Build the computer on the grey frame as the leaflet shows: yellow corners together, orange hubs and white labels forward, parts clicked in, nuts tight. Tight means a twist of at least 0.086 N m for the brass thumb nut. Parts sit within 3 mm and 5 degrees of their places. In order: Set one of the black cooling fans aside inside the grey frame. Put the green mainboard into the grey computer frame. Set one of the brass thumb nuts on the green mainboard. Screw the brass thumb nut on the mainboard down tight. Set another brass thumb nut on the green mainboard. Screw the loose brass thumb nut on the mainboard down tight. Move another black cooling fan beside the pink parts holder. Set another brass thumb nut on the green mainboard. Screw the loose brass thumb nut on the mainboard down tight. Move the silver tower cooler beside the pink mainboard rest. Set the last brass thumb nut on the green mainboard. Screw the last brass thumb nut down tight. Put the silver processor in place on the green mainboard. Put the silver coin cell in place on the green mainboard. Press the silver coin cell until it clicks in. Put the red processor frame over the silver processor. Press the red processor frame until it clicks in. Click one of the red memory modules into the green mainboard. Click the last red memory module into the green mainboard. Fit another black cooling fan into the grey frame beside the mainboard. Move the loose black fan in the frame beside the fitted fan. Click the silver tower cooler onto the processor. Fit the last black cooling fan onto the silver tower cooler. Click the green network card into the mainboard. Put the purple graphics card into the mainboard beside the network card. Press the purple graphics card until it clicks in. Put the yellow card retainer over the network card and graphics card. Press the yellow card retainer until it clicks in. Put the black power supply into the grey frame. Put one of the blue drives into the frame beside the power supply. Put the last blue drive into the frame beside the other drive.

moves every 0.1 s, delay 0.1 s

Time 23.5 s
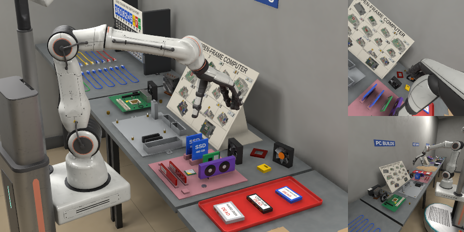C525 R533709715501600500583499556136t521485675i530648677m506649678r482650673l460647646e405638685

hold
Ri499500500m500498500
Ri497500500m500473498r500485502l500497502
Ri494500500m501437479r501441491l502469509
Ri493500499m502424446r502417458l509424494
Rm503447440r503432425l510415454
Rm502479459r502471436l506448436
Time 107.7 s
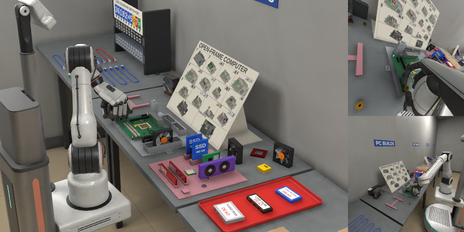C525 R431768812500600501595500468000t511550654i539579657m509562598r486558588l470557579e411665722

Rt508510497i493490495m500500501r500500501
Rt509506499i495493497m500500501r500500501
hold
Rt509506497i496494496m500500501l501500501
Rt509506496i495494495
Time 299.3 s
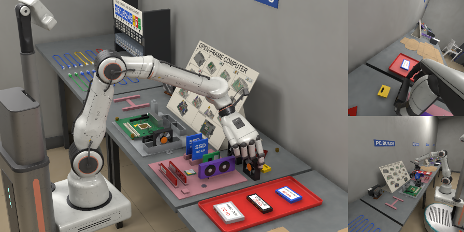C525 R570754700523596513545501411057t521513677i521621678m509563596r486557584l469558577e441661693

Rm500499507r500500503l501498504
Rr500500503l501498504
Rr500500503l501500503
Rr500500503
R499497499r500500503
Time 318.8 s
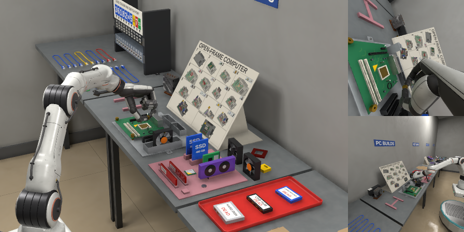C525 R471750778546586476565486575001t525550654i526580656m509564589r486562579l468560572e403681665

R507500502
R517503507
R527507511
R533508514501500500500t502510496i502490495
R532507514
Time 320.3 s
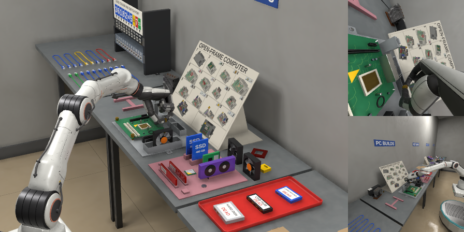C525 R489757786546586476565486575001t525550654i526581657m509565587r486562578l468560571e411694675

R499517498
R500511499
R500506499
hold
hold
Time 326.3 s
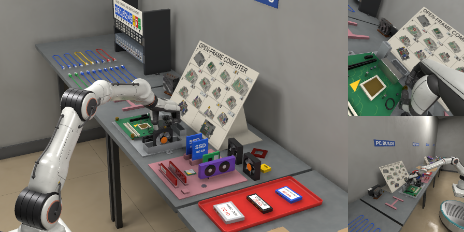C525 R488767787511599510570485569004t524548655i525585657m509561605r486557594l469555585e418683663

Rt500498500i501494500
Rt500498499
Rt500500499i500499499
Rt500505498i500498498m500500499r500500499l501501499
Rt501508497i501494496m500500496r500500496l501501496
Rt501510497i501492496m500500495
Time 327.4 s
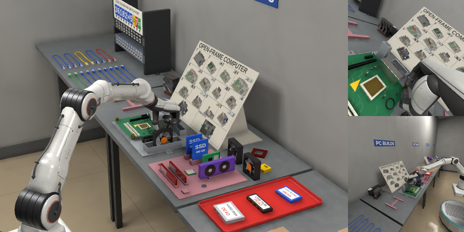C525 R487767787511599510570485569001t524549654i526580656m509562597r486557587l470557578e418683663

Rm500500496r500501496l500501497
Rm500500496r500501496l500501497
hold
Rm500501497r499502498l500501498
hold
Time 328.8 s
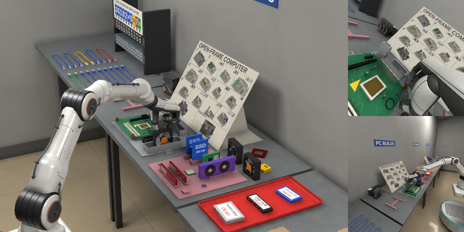C525 R488767787511599510570485569007t523545654i527584656m509562593r486559583l469558575e418683663

Rt488506500i511494500m500500503l501500502
Rt492506500r500500502
Rt499507500i500493499m500500502l500500501
Rt506509498i495491497r500499502l500500501
Rt508511497i493489495m500500501
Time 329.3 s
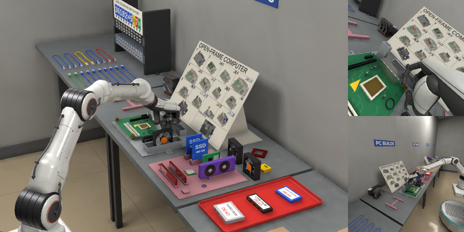C525 R488767787511599510570485569000t512553654i538576656m509562597r486559586l469558577e418684663

Rt508506498i495492496m500500501l501500501
Rt508506498
Rt509505497i496493495m500500501
Rt509506496i494493495l500500501
Rt510506496r500500501
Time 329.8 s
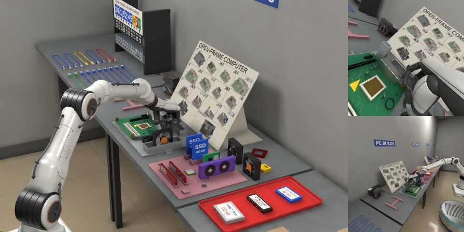C525 R488767787511599510570485569000t516553655i535576657m509562598r486558588l469558579e418683663

Rt510507496i495492495
Rt510509496i497492495
Ri497491494
Rt508510495
Rt503498499i499502499
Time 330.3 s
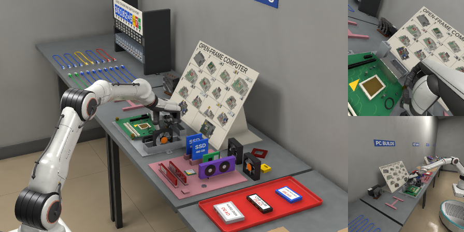C525 R488767787511599510571485569000t523550655i526579657m509562598r486558589l469558579e418683663

Rt502495500i500505500m500500501
R498498501i499505500
Rt497497500i503503500
Rt490501500i508499500
Rt486504500i512495500
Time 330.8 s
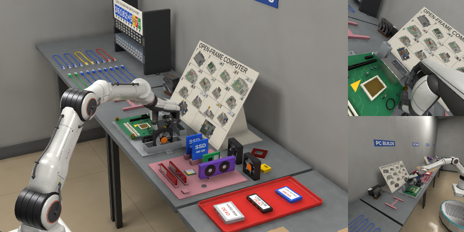C525 R487767788511599510570485569007t523545654i528585657m509562599r486558589l469558579e418684663

Rt488506500i509494500
Rt495507500i503494499
Rt503509498i497492497
Rt508511497i494489496
Rt509507498
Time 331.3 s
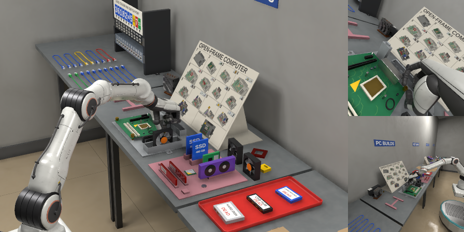C525 R487767787511599510570485569000t512554654i537576656m509562599r486558589l469558579e418684663

Rt509506498i495492496
Rt509506497i495493495
Rt509506496
Rt510507496i495493495
Rt510508495i495493494
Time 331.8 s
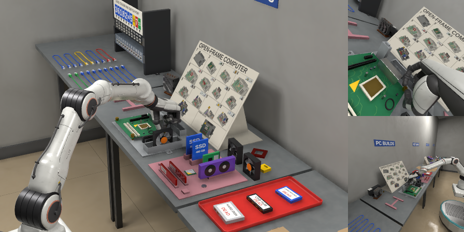C525 R488767787511599510570485569000t516552655i534577657m509562599r486558589l469558579e418684663

Rt509508495i495492494
Rt509509495i497491495
Ri499491495
Rt503500500i499501500
Rt502497500i500504500
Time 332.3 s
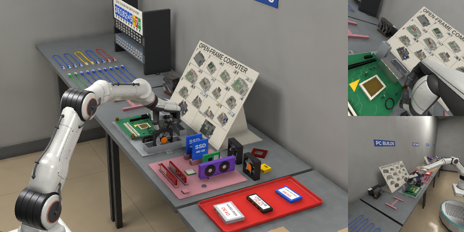C525 R488767787511599510571485569000t524549655i526579657m509562599r486558589l469558579e418684663

Rt502495500i500505500
Rt499497499i501503499
Rt493499500i506501500
Rt487503500i510497500
Rt487506500i511494500
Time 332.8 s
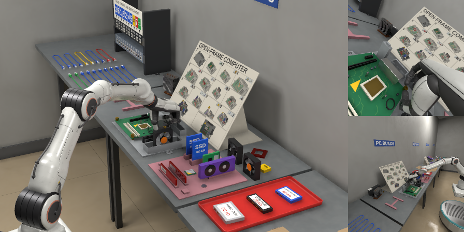C525 R487767788511599510570485569007t520545654i530584656m509562599r486558589l469558579e418684663

Rt492507500i506494500
Rt500508499i500493498
Rt507510498i495490496
Rt509510497i494490495
Rt509506498i495493496
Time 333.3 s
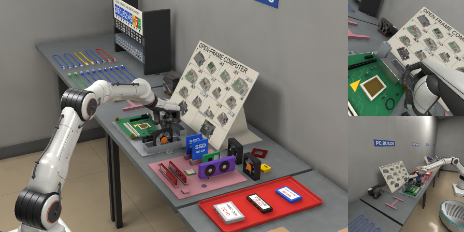C525 R488767787511599510570485569000t512554654i537575655m509562599r486558589l469558579e418684663

Ri495493496
Rt510506497i495493496
Rt511507496i495493495
Rt511507496i494493495
Rt512508495i495493495
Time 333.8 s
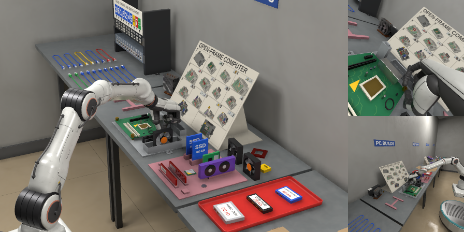C525 R488766787511599510570485569000t515551655i533577657m509562599r486558589l469558579e418684663

Rt511509495i496492495
Rt509510495
Rt507511495
Rt503498500i500503500
Rt502495500i499506500
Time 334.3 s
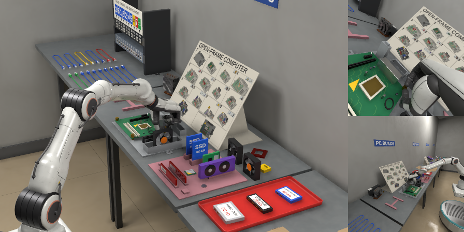C525 R488767787511599510571485569000t523549655i526579656m509562599r486558589l469558579e418683663

hold
Rt496498500i504502500
Rt489502500i509498500
Rt486505500i512495500
Rt490507499i508494499
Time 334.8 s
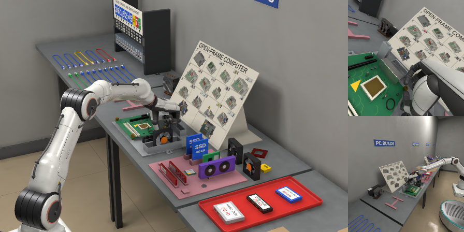C525 R487767788511599510570485569005t517546655i533583657m509562599r486558589l469558579e418684663

Rt497507499i503493499
Rt505509498i497491497
Rt508510497i493490496
Rt509507498i494492496
Ri495493496
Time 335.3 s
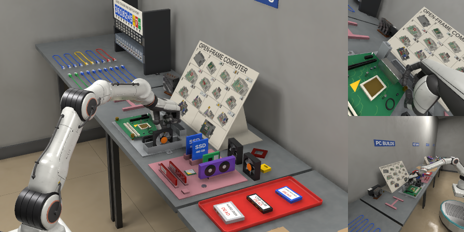C525 R487767787511599510570485569000t512554655i536576656m509562599r486558589l469558579e418684663

Rt509506497
Rt510507496i496493495
Rt511507496i495493495
Rt511508495i495493494
Rt511509495i496492495
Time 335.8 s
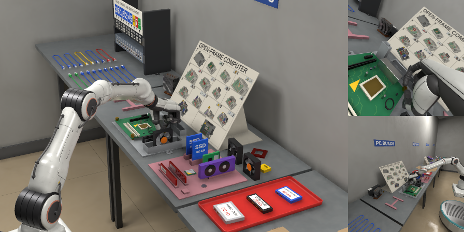C525 R488766787511599510570485569000t517551655i532578657m509562599r486558589l469558579e418684663

Ri497491495
Rt508511495i499491495
Rt504500499i499501500
Rt502497499i499504500
Rt502495499i499505499
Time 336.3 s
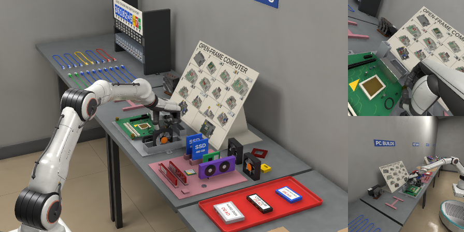C525 R488767787511599510571485569002t524548655i526580657m509562599r486558589l469558579e418683663

Rt498497500i501504500
Rt492500500i507501500
Rt487504500i511496500
Rt488507500i511494500
Rt494507500i505494500
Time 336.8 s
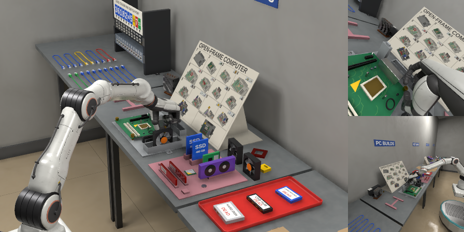C525 R487767788511599510570485569003t515547654i535582656m509562599r486558589l469558579e418684663

Rt502508499i499492498
Rt507510498i494490496
Rt508510497i494490495
Rt509507498i495493496
Rt509506497i495493496
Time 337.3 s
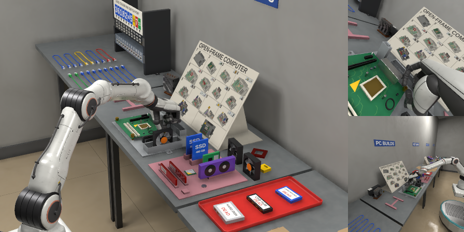C525 R488767787511599510570485569000t513554655i536575656m509562599r486558589l469558579e418684663

Rt510506496
Rt511506496i495493495
Rt512507496i495493495
Rt511508495i495493495
Rt510509495
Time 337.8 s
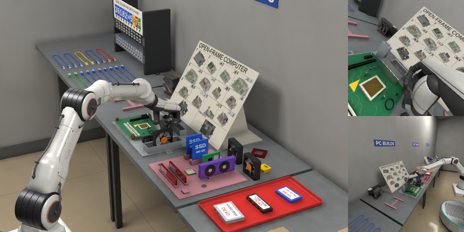C525 R488767787511599510571485569000t519551655i530578657m509562599r486558589l469558579e418684663

Rt509510495
hold
Rt503498500i499503500
Rt502495499i498506499
Rt500495499i499505499
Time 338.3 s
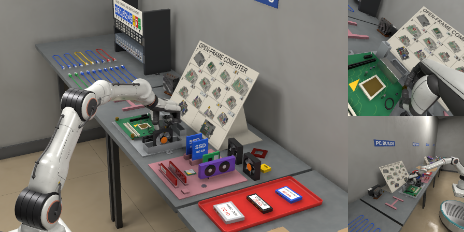C525 R488767787511599510571485569002t524548655i526581657m509562599r486558589l469558579e418683663

Rt495498500i505502500
Rt489502500i510498500
Rt487506500i512494500
Rt491507500i508494500
Rt498508499i501493499
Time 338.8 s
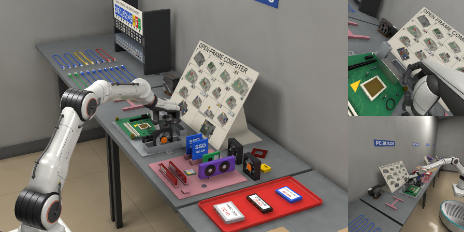C525 R487767788511599510570485569001t512549654i538580656m509562599r486558589l469558579e418684663

Rt505510498i495491497
Rt508510497i493489496
Rt509506498i495492496
Ri496493496
Rt510506496i496493495
